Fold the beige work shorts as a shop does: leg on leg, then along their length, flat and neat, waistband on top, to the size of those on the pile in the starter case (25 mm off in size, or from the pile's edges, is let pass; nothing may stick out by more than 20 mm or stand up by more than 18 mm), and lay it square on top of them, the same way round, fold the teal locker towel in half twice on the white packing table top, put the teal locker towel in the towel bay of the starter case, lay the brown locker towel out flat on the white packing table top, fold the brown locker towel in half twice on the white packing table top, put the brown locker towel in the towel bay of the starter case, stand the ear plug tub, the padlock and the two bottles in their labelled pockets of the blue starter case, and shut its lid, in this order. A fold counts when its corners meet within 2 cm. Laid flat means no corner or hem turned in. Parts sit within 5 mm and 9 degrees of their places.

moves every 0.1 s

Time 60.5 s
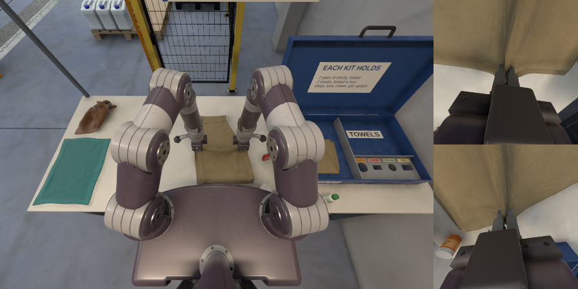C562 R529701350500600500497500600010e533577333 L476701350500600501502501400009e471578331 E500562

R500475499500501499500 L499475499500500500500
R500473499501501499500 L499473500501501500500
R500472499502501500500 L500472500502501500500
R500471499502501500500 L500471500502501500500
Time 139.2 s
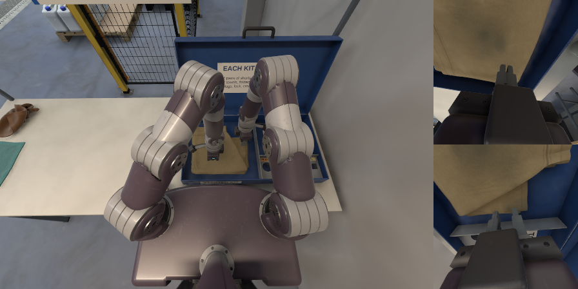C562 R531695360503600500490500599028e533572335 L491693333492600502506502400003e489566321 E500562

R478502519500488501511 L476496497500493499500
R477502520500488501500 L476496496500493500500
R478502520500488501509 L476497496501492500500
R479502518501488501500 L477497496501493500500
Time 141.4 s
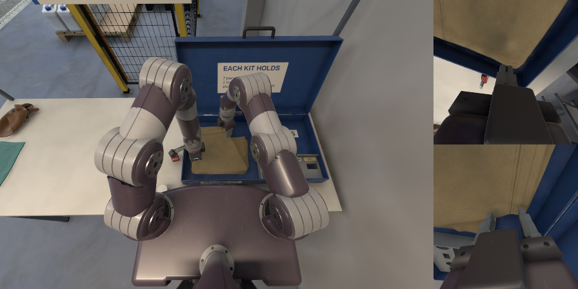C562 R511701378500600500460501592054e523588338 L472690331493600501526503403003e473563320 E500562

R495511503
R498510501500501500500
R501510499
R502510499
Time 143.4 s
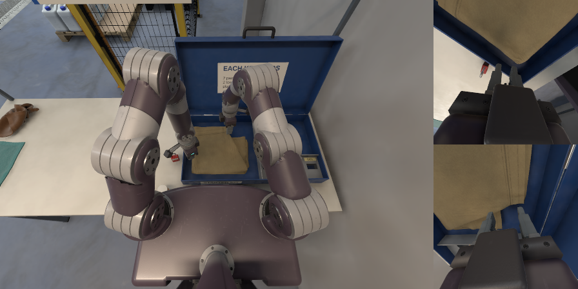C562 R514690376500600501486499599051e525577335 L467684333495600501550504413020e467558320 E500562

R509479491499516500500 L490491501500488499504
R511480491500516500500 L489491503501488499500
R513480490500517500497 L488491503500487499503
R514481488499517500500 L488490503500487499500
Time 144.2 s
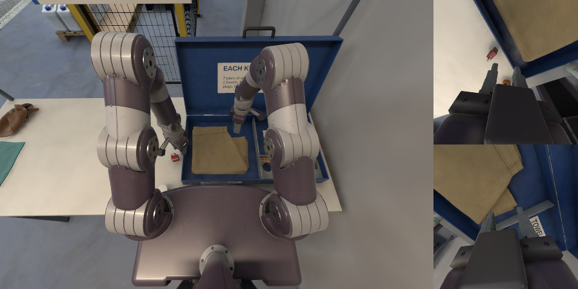C562 R526674367500600501536499593048e533560327 L457676336498600500579502439034e457550321 E500562

R521489484499516500497 L488490504500487500503
R521491484500515500500 L488491504500488500500
R521492484500515500500 L488492504501489499503
R521493484500514499500 L488492504501489499500
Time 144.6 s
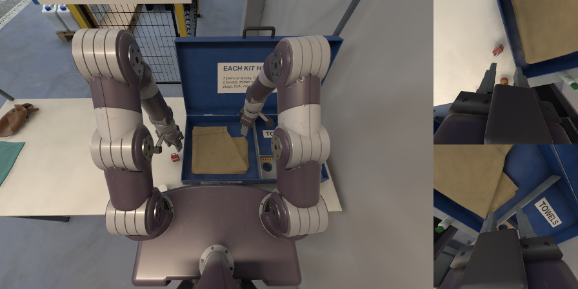C562 R535670360500600501558500582045e539554323 L451673339499600500589501455040e452548318 E500562

R520495484499513499500 L488492503500489500500
R519497485499512500500 L490493503500491500500
R518497486500511500500 L491494502500492499503
R516498487500509500500 L492495502500493499500
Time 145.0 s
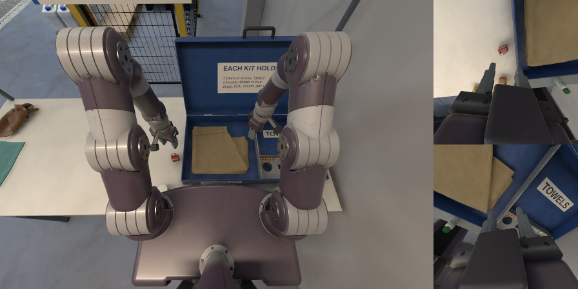C562 R544669354500600500572500569045e545550320 L447670340500600500595500469043e448546317 E500562

R513499489500507499500 L493495502500494500500
R508499493500504499500 L496497501
hold
hold
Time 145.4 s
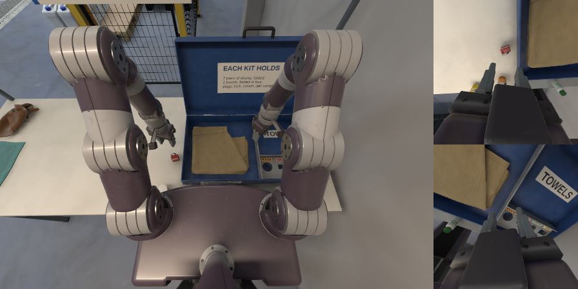C562 R547669351500600500577500564045e547549319 L445669341500600500597500474043e447546316 E500562

hold
hold
hold
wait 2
L508502496500507500497
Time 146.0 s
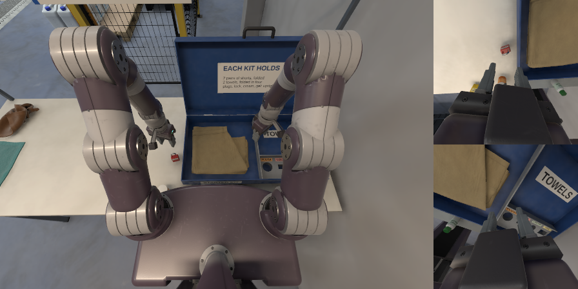C562 R547669351500600500577499564045e547549319 L445669341500600500596500472043e447546316 E500562

L516506494500515501494
L518508494500518501500
L518508494500518500500
L517508494500518500500
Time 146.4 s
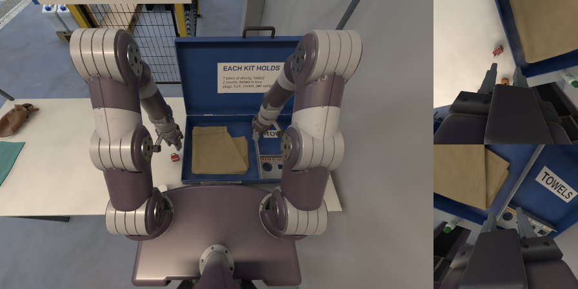C562 R547669351500600500576499564045e546549319 L453673339499600500585501448037e452548318 E500562

L515509494500517501495
L514510493500517501500
L514511494500518500497
L513511494500518500500
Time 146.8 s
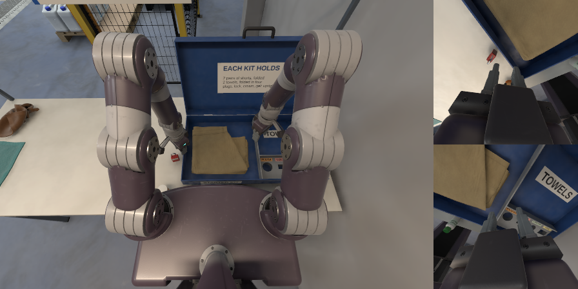C562 R547669351500600500576499564045e546549319 L459677337498600500568501427029e458551321 E500562

L512511494500518500497
L511512494500518501500
L510512495500517501497
L508513494501517501500
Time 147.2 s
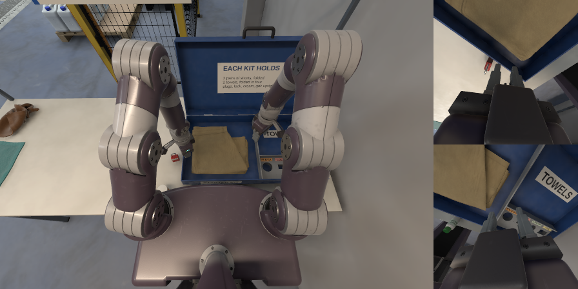C562 R547669351500600500576500564045e546549319 L464683335497600500546501411023e463556323 E500562

L508513493501516501500
L507514492500515501500
L507515493499514500497
L507516494499513500500
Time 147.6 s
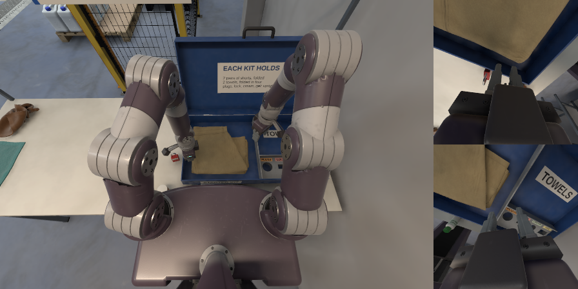C562 R547669351500600500576499564045e546549320 L467690332496600500524501403020e466562321 E500562

L506516494500512501500
L505516495500512501500
L505516495500513500497
L503516496500512500500
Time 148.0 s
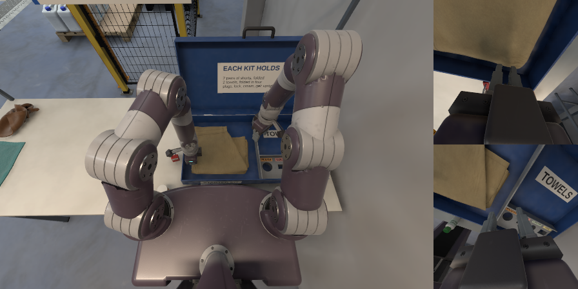C562 R547669351500600500576500564045e546549319 L469698330495600501505501400017e469570320 E500562

L501515498500510500500
L500513499500506500500
L500512499
L499511499
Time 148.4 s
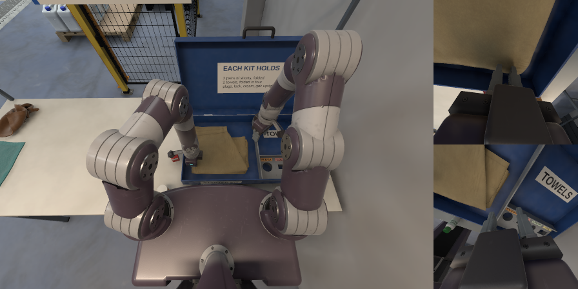C562 R547669351500600500576500564045e546549319 L470704330495600501498500400017e469576320 E500562

L499511499
L499511499
L498511499
L497511499
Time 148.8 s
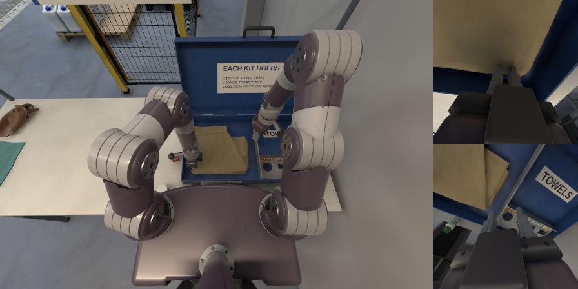C562 R547669352500600500576499564045e546549320 L469708330495600501498501400017e469581320 E500562

L497511499
L497511499
hold
hold
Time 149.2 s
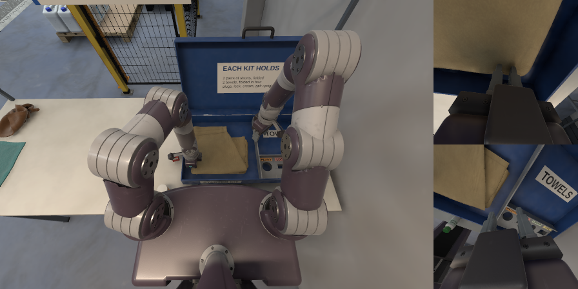C562 R547669352500600500576499564045e546550321 L469709331496600501498501400017e468582321 E500562

hold
L498500499
L498490499500499502503
L498482500501497501503
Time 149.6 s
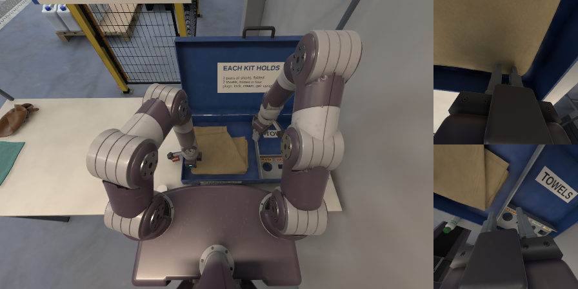C562 R547669351500600500576500564045e546549319 L469705330496600500499500400020e468580320 E500562

L498476499501495501503
L494474500501491500500
L489475502500488499503
L483476504500486499500
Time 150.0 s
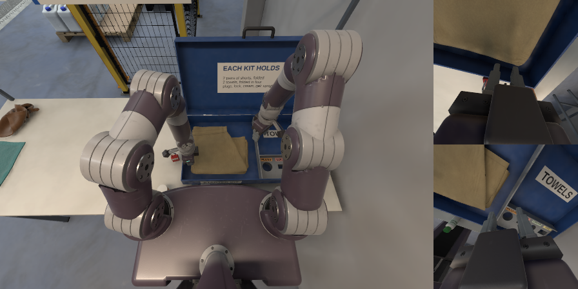C562 R547669352500600500576500564045e546549320 L465695331496600501514501401026e465569320 E500562

L480477505500485500504
L479477505500485500500
L480478505500485499503
L482479506500484499500
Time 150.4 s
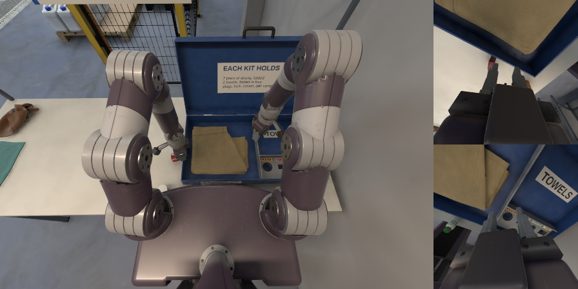C562 R547669351500600500576499564045e547549319 L457685334497600501536502407033e458559322 E500562

L483480506500483500503
L484483505500484500500
L485484504500486499500
L486484504500486499500
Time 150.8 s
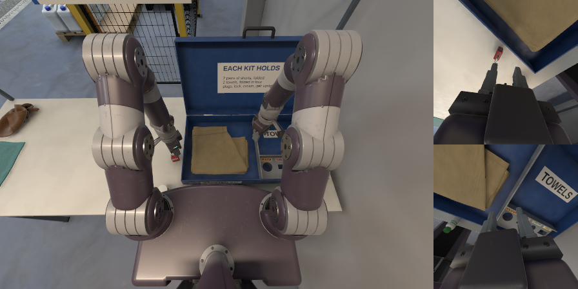C562 R547669351500600500576500564045e547549319 L450678336498600500556502417036e452552322 E500562

L487484504500485499505
L487485505500486499500
L487487505500487499500
L489489505500488499500
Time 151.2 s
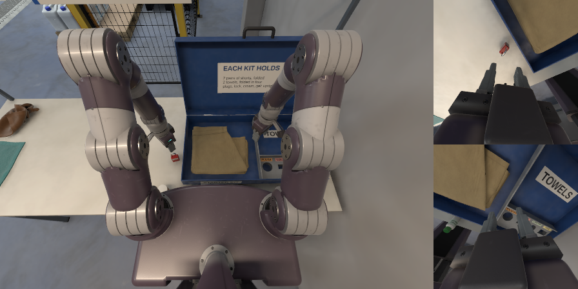C562 R547669351500600500576500564045e547549319 L445672339500600500573500431041e447548318 E500562

L490490504500489499503
L491492503500490500500
L493494503500491500500
L496496501500494500500
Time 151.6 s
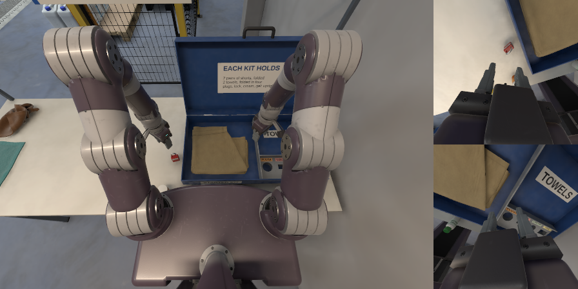C562 R547669351500600500576499564045e547549319 L441669341500600500582500442044e445546316 E500562

L498498500
hold
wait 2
B501501501
B502505503
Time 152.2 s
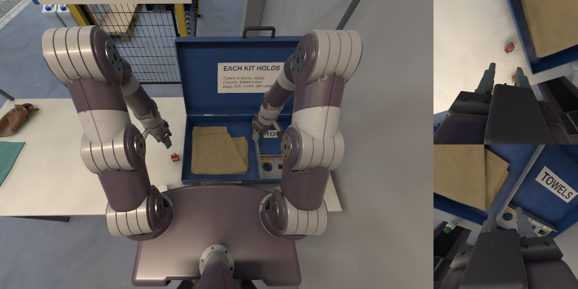C562 R547669351500600500576499564045e546549319 L441669341500600500582500443044e444546316 E500562

B504510505
B506515507
B507519510
B509523512
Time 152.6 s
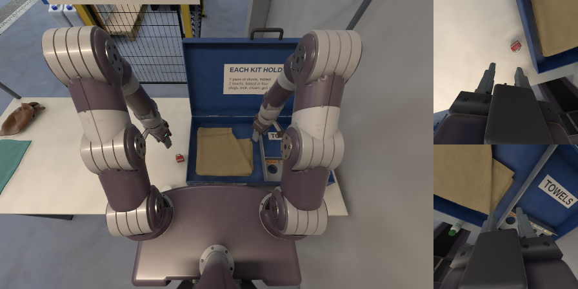C562 R547669351500600500576500564045e546549319 L441669341500600500582500443044e444546316 E500562

B511528514
B513532516
B514536519
B515540521
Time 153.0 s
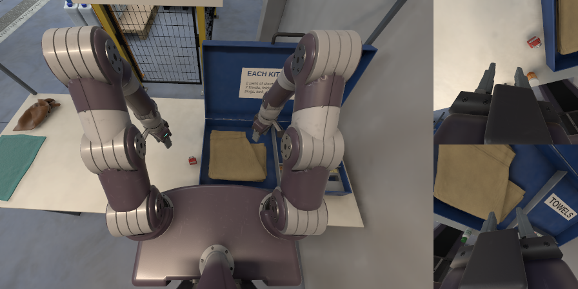C562 R547669351500600500576500564045e546549319 L441669341500600500582500443044e444546316 E500562

B517544523
B519548525
B519551526
B520554527
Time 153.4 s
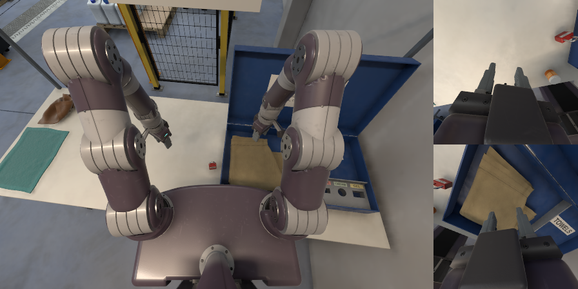C562 R547669351500600500576500564045e546549319 L441669341500600500582500443044e444546316 E500562

B521557529
B522559531
B523562532
B524564533
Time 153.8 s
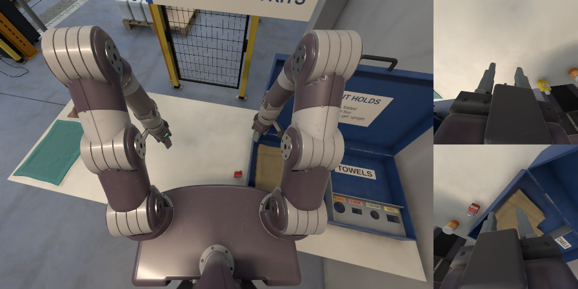C562 R547669351500600500576500564045e546549319 L441669341500600500582500443044e444546316 E500562

B525565534
B525567534
B525568535
B525569536
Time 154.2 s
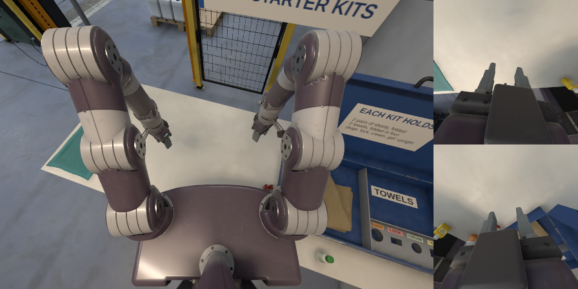C562 R547669351500600500576500564045e546549319 L441669341500600500582500443044e444546315 E500562

B526569536
B526570536
B526570536
B526568535
